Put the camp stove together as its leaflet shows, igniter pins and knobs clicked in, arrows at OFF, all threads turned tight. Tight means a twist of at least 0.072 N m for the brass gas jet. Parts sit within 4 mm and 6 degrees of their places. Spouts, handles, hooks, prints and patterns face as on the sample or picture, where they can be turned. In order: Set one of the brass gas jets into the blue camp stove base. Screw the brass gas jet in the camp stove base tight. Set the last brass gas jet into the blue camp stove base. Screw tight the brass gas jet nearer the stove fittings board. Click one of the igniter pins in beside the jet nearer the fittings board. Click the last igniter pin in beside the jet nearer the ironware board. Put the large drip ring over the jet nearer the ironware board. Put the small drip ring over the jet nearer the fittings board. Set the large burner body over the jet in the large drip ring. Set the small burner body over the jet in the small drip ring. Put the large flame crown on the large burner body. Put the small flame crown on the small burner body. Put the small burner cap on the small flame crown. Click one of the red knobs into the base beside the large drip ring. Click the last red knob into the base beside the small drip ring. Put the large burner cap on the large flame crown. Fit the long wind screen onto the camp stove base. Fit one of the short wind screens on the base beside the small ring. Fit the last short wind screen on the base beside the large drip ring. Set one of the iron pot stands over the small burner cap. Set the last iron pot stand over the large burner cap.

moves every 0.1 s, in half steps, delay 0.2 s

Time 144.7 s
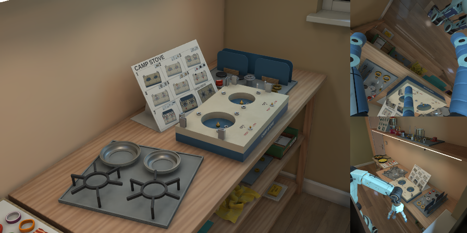C529 R706642660500600500461500408142t500418647i571541647m429541647e711554576

hold
R499494501
R499478501e500478500
R497462500501500501500e503456500
R496460502e503446503
R497472500e503458506
R504486498499500499500e502478504
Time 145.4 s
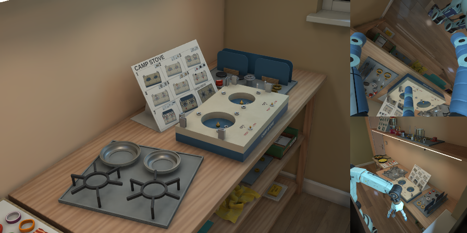C529 R706637660499600501461500408142t500418647i571541647m429541647e712549576

R506500497
hold
R503498500500500500500
hold
Rt500502500i498499500m502499500
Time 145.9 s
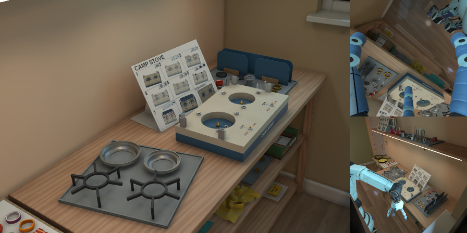C529 R706633660500600500461500408142t500418647i571541647m429541647e712544577

R491502497t500512500i490494500m510494500
R480504495i490494500m510494500
R463508492t500510499i491495499m509495499
R449516490500498500500t500507499i491495499m509495499
R433524489500494500500t500506500i490495500m510495500
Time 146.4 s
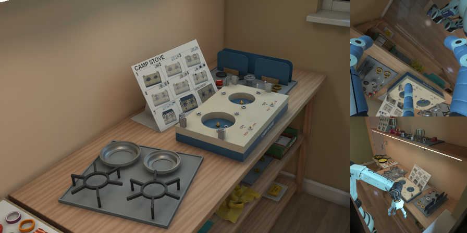C529 R703634659500600500461500408125t500429647i561535647m439535647e712544577

R420532485500494500500t500505500i489494500m511494500
R412536482500492500500t500506500i495497500m505497500
R405538481501490501500t500507500i496497500m504497500
R402538481500490503500t500508500i497498500m503498500
R402538481499490501500t500498500
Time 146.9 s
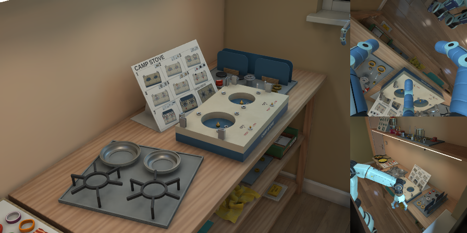C529 R682642655501600500466501406100t500439646i549528647m451528647e708545578

R403540482499490501500t500508500i484491498m516491498
R403540482500490503500t500503500i499499500m501499500
R403540482500492503500t500505500
R402538481501492501500
R403540479500490500500i503502500
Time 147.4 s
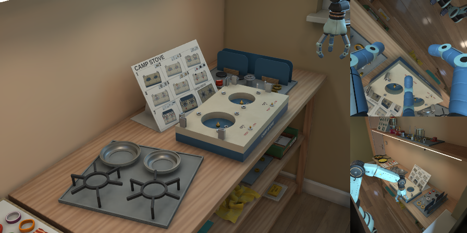C529 R658652650501600500475500403079t500447647i539522646m461522646e698548584

R405538481499490501500m499501500
R403540482500490503500
R403540482500490503500
R403540482500490503500
R403538482500490503500
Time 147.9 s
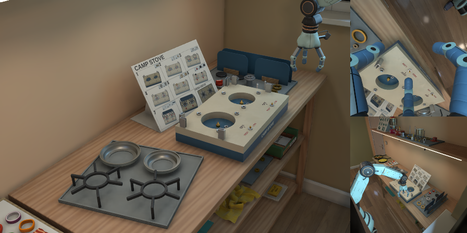C529 R629664644501600500484500401088t500447647i545526646m455526647e683556590

R409536482501492501500
R420534485500494500500
R435526487
R453520491500498503500t500502500i498499500m502499500
R469512495t500512500i489494500m510494500
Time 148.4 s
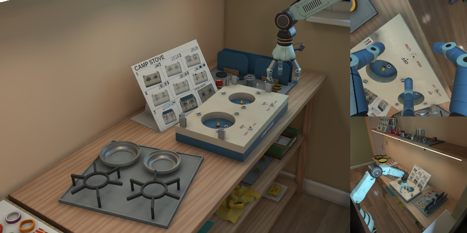C529 R605674639501600500492500400088t500447647i545526646m455526647e667568594

R482506496t500512500
R493504499t500512500i490494500m510494500
Rt500512500i490494500m510494500
Rt500512500i490494500m510494500
R500498500t500512500i490494500m511494500
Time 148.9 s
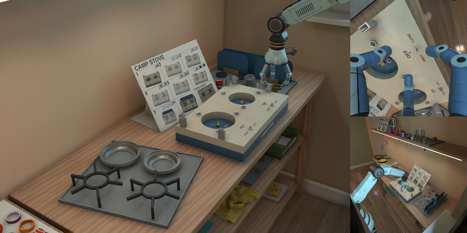C529 R598677637500600500493500400066t500460647i535521647m464521647e662573594

Rt500510500i490494500m511494500
Rt500505500i496498500m505497500
Rt500504500i495497500m505497500
Rt500505498i494497498m506497498 B502498499
Rt500501500i499499500m501499500 B507494497
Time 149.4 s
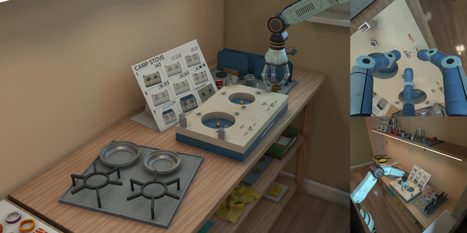C529 R598676637500600500492500400033t500476647i522513647m479512647e662573594

Ri499500500m501500500 B514489494
Rm499501501 B521484491
B527479489
B533474487
B537470485
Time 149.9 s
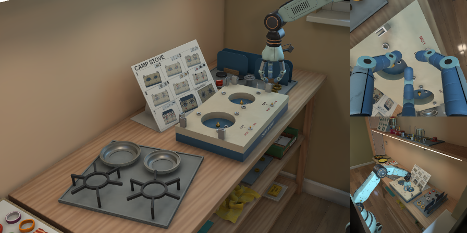C529 R596676647500600500490500400028t500478647i519511646m481511647e660573601

B541467483
B543466482
B544464482
B545463481
B546463481
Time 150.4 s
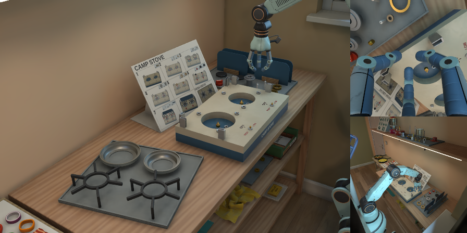C529 R589676680500600500484500401028t500478647i519511646m481511647e650573629

B545464481
B542466482
B538470484
B534473486
B530476488
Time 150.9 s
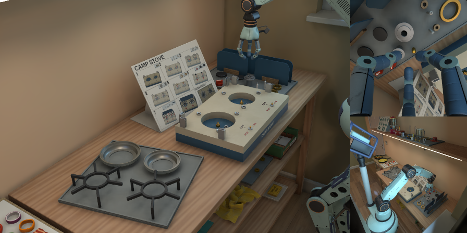C529 R583677717500600500477500403028t500478647i519511646m481511647e641573662

B525480490
B518485492
B512491495
hold
hold
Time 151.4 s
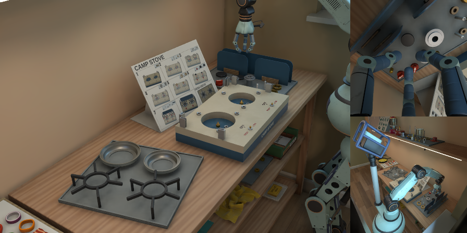C529 R582677737500600500474500404028t500478647i519511646m481511647e637573682

hold
hold
hold
hold
hold
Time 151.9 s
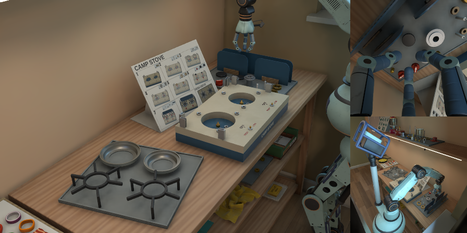C529 R582676738500600500473500404028t500478647i519511646m481511647e636573684

hold
R490504502
R476508505
R461518506503498500500
R449528510504494501500
R434536511506492500500
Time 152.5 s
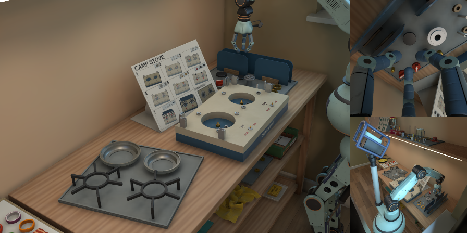C529 R580677739500600500473500404028t500478647i519511646m481511647e635575685

R424544513507492501500
R414548515507492501500
R413546516507492501500
R418544513507490501500
R430538513509492503500
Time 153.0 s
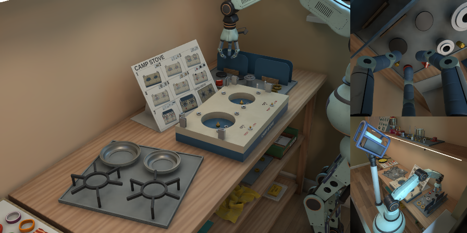C529 R563686742500600504479504402028t500478647i519511646m481511647e623591688

R444530510507494501500
R459522508
R475514506
R486508503
hold
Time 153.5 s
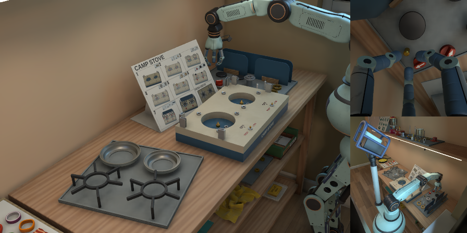C529 R543697745500599510486510401028t500478647i519511646m481511647e612615689

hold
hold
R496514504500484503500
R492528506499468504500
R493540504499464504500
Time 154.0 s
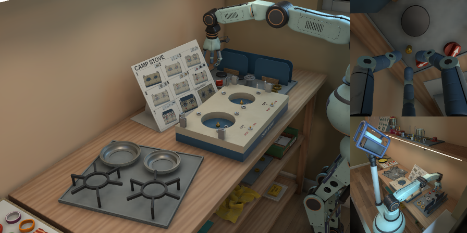C529 R541698745499599510486510402028t500478647i519511646m481511647e611620689

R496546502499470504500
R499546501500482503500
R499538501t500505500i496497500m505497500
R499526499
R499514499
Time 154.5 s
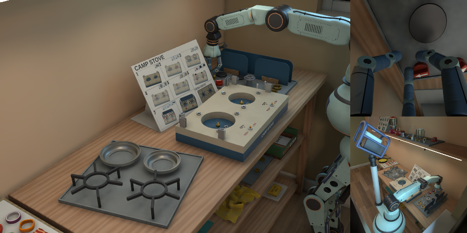C529 R540708746493599509512509401028t500478647i519511646m481511647e612625691

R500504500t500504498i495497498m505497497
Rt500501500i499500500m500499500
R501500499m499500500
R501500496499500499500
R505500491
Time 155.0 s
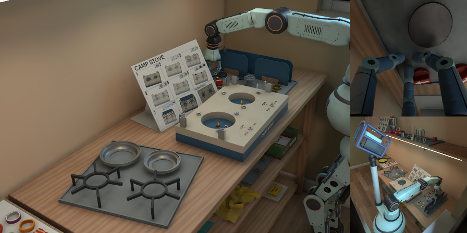C529 R540712746493599509512509401015t500484646i513508646m487508646e612627691

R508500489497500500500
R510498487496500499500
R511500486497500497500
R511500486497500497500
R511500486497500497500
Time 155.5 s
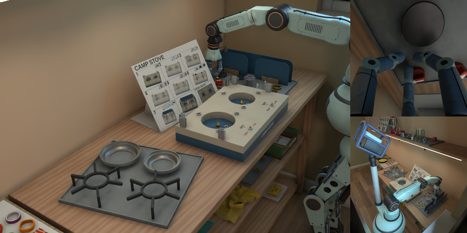C529 R541712744494600507512507401017t500483647i514509646m485508646e612623691

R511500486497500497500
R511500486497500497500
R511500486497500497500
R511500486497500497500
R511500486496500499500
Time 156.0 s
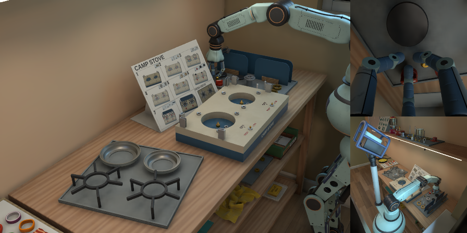C529 R544712740496600504512505401017t500483647i514509646m485508646e612617690

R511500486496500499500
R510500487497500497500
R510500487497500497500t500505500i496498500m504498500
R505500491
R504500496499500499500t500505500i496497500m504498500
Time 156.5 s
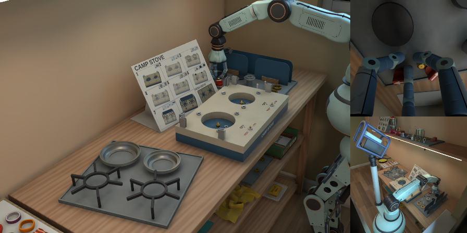C529 R547712736498600501512501401017t500483647i514509646m485508646e613613689

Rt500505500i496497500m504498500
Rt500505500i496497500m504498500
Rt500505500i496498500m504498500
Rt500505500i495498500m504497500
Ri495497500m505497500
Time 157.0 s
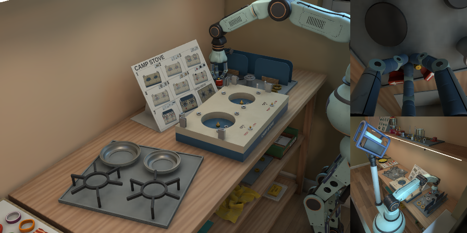C529 R548712734499600500512500401004t500491647i509505647m491505647e613612688

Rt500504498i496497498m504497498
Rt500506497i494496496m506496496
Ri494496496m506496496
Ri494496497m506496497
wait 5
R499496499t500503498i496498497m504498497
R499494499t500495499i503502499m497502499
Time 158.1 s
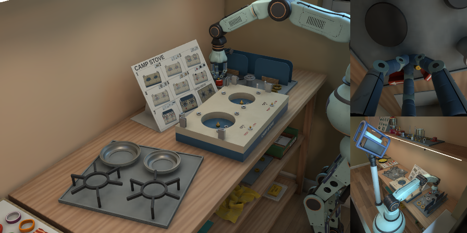C529 R548712734499600500512500401000t500494647i507504648m493504647e613612688

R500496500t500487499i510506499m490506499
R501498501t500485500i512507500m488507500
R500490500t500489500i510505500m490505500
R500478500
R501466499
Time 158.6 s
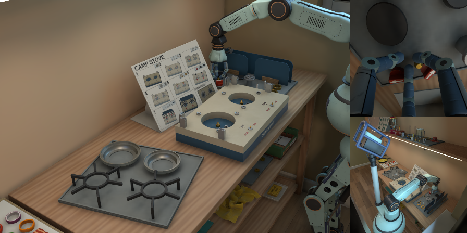C529 R548711734499600500512500401021t500480647i516509647m484509646e613612688

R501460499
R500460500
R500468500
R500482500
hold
